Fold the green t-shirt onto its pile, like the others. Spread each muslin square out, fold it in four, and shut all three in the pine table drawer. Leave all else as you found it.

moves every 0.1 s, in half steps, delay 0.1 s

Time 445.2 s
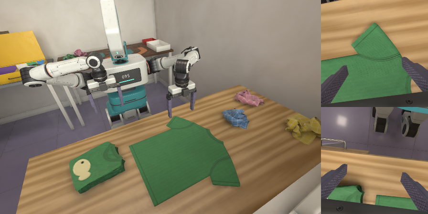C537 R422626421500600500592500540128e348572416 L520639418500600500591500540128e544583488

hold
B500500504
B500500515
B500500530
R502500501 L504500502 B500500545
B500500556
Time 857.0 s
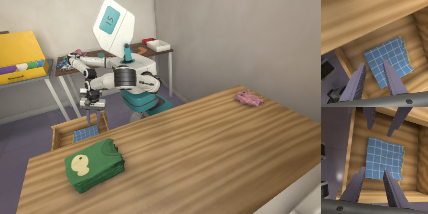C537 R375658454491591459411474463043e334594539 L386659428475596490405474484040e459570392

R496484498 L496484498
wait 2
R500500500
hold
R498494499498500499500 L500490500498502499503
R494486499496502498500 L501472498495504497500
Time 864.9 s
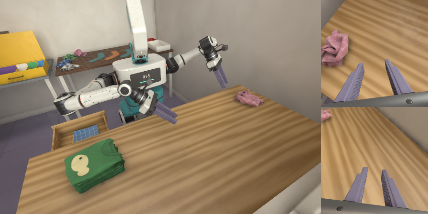C537 R510624388578561489486500401033e384601398 L590619453546585474451500413050e585582538

L524518523501490503500
L537526534502486505500
L543530540502484505497
L551536546502482505500
L555540550504480506500
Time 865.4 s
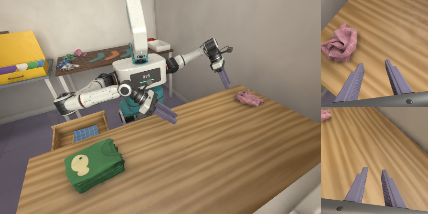C537 R510624388578561489486500401033e384601398 L598625461545587480461499408050e587589543

L556540553503478508500
L554538552503480508500
L552536549504480506500
L547532544503482504500
L538526535503486504500
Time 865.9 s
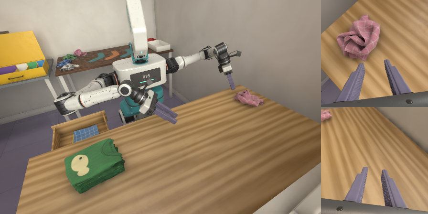C537 R510624388578561489486500401033e384601398 L613636475541591491479499402047e587602551

L528520528503488504500
L515510514
L504504504
hold
hold
L499500502502506496497
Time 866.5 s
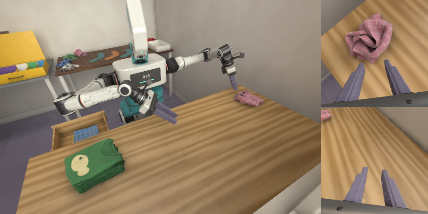C537 R510624388578561489486500401033e384601398 L618639480540591494486500401047e587607553

L499498506505514494500
L500498509508518493500
L499500506509520491500
L500502509510520489500
L500500509512520490500
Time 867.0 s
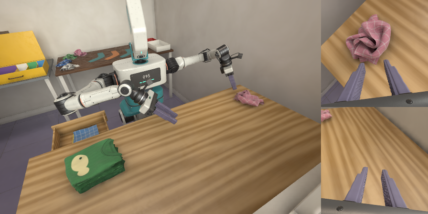C537 R510624388578561489486500401033e384601398 L618639481545589494474506404044e586609555

L500500509512522490500
L500502509512524490497
L502502510510526489500
L502500510511526488500
L502502510513526488500
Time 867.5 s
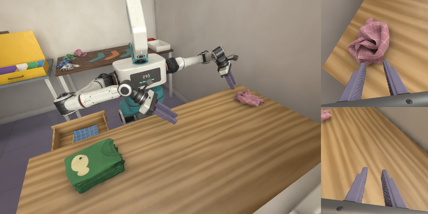C537 R510624388578561489486500401033e384601398 L618640484552585492455520413041e585613558

L504502511513526487500
L504502511513528487500
L504504511513530487497
L505506512513530487500
L505504512513530487500
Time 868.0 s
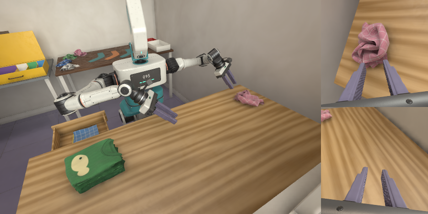C537 R510624388578561489486500401033e384601398 L619640487560579488437536431041e582621562

L504504509515530488496
L504504509514530485500
L505506507514530485500
L507506508514530485497
L507506508513530487500
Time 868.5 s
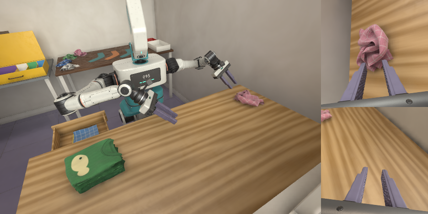C537 R510624388578561489486500401033e384601398 L620641489565573480427553457037e576629569

L505506507513530487500e470536519
L505506507513530487500
L505508507513528488500
L507508508513524488500
L508510506511524488497
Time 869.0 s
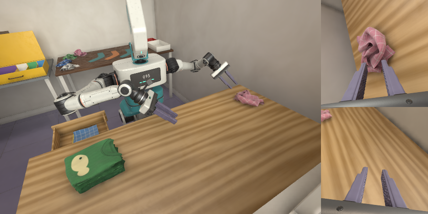C537 R510624388578561489486500401033e384601398 L622643492567568470427566486034e568637575

L510512507510524489500
L510512507512522490500e472522515
L510510507512522490500
L512512508509522491496
L512512508509520491500
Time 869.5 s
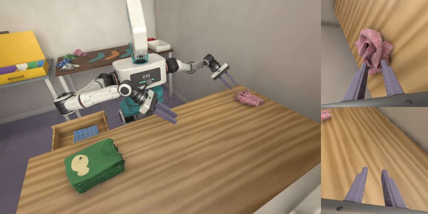C537 R510624388578561489486500401033e384601398 L625646493566565463433574509031e560642580

L510512507509518491500
L508512506509518491500
L510512507509518491500
L511512505508518493500e483510507
L509510505506516492497
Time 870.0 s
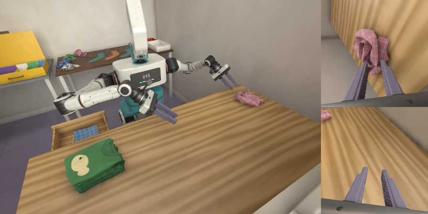C537 R510624388578561489486500401033e384601398 L628650495564563456443578527030e554644583

L509510505505514494500
L509510505505512494500
L505506503504508497500
hold
hold
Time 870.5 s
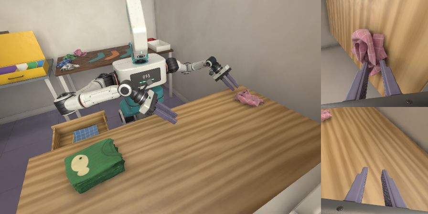C537 R510624388578561489486500401033e384601398 L630652497562562451451579538027e551645585

hold
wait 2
L504502493
L510506485
L515510483
L514510485
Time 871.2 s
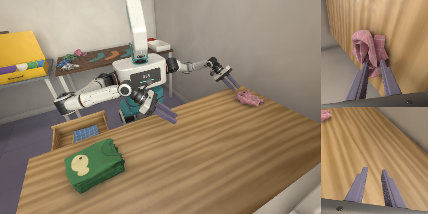C537 R510624388578561489486500401033e384601398 L631653494562562451451579538027e552644584

L513512487e511502492
L515514488e511504492
L515514488
L513514488
L513512491
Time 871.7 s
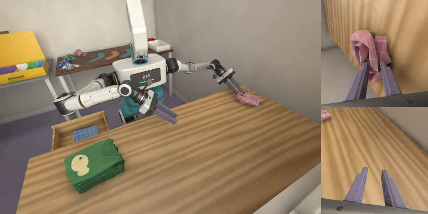C537 R510624388578561489486500401033e384601398 L635656491562562451451579538027e556643582

L513512491
L509510491
L507508495
L504504497
hold
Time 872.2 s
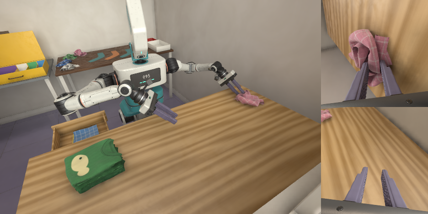C537 R510624388578561489486500401033e384601398 L638659489562562451451579538027e558642581

L501500498
hold
L500500500500500500493
L500500500
L503500499500500500486
L504500497
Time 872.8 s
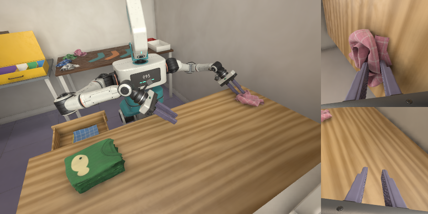C537 R510624388578561489486500401033e384601398 L638659489562562451451579538027e558642581

L504500497
hold
hold
L500500500500500500493
L500500500500500500493
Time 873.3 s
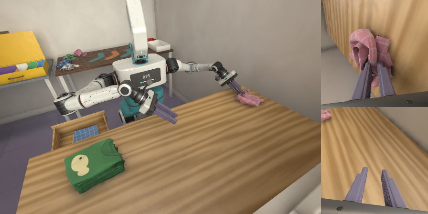C537 R510624388578561489486500401033e384601398 L639659488562562451451579538014e559642581

L501500498500500500494
L501500498500500500494
L500500500500500500494
hold
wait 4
L501482498e505502494
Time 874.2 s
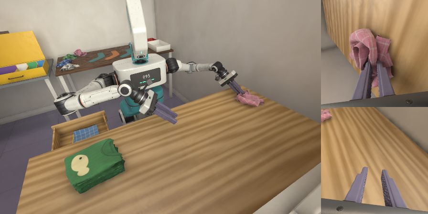C537 R510624388578561489486500401033e384601398 L639659488562562451451579538013e559642581

L502464496
L499456493
L499454493
L500450491e524486488
L499448488e526486484
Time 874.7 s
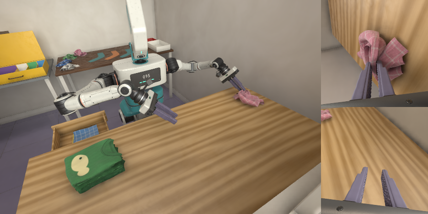C537 R510624388578561489486500401033e384601398 L639650487562562451451579538013e563639579

L497446487499500497500e524484483
L497444487e523482485
L496442482499502497500
L496444482498504499500
L496466489
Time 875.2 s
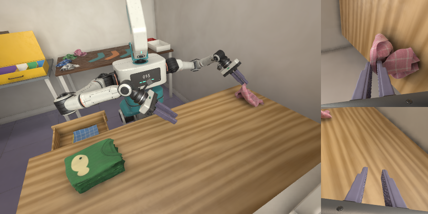C537 R510624388578561489486500401033e384601398 L638635483562561451453580538013e570634575

L498488495
hold
hold
hold
hold
hold
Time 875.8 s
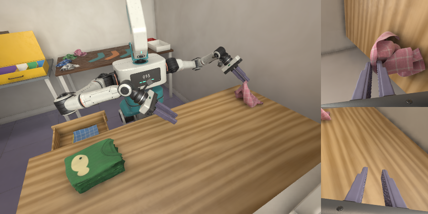C537 R510624388578561489486500401033e384601398 L638631482562560450453580538013e572632573

hold
L496472489499502497500
L491446478
L486434470499504497500e531470473
L484434470497504496500e530470468
L483434467496504496500
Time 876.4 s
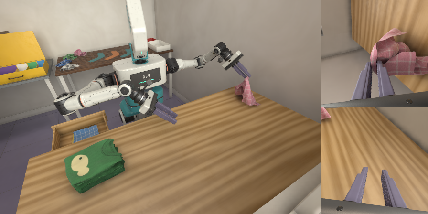C537 R510625388578561489486500401033e384601398 L635620477562559448456581538013e576627570

L481436466497504496500
L480438465496504498500
L479438462495506497500
L475438461496508496500
L470438458496508496500
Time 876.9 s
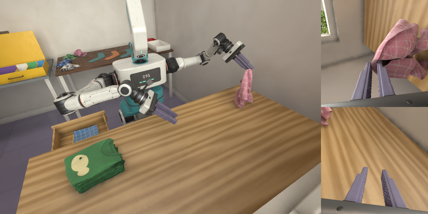C537 R510624388578561489486500401033e384601398 L630602467561555443459583537013e582616562

L466438456496508496500
L465440453496508496500
L462440452496508496500
L458440450496508496500
L454442450496510496500
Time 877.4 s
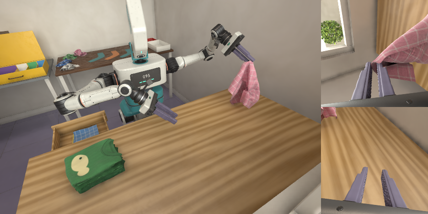C537 R510624388578561489486500401033e384601398 L620586455558551437465586537013e587604553

L452446449496510496500
L451452451495508497500
L451456451495508497500e497454467
L448462451496508496500e494456472
L447466453494510495500
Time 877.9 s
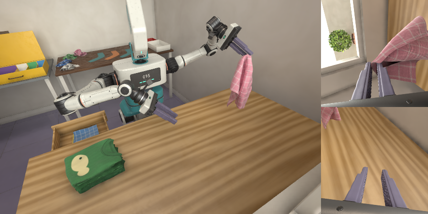C537 R510625388578561489486500401033e384601398 L607572441555546430471589536013e587591543

L449472454495510497500
L448478456496510498500
L446480457496510498500
L445482459498510499500
L447482459498512499500
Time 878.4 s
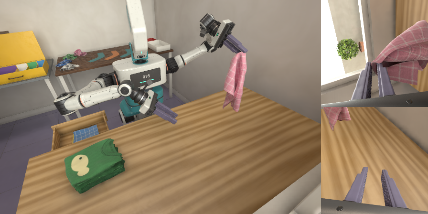C537 R510624388578561489486500401033e384601398 L592565429549542424477591535013e586582535

L447482459496512498500e489470474
L447484459496510498500
L446486461498510499500
L446490461498510499500
L447488464498510499500
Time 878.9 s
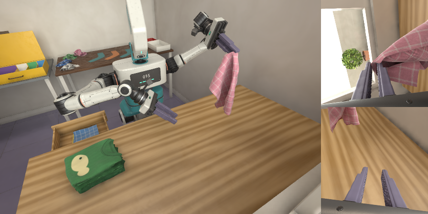C537 R510624388578561489486500401033e384601398 L577561418542541419481591536013e583575527

L449488468498508499500
L449490468498508499500
L451494468496508498500e485480477
L453494469498508499500e484480478
L455494473498508499500
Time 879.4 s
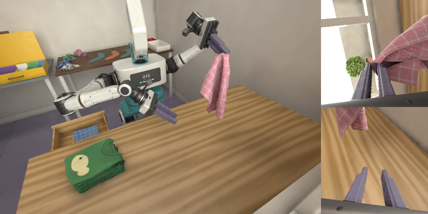C537 R510625388578561489486500401033e384601398 L563559409537539415485592536013e579569519

L457494474497508501500
L459496475498506499500
L463498477498506499500
L463500479498506499500
L469500482
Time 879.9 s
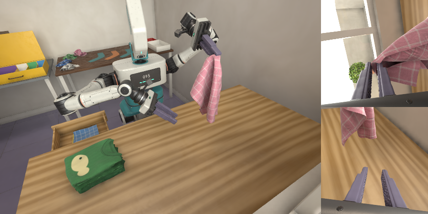C537 R510624388578561489486500401033e384601398 L552558402531538413487593535013e576565512

L480498490
L493500496500502500500
hold
L502500501
hold
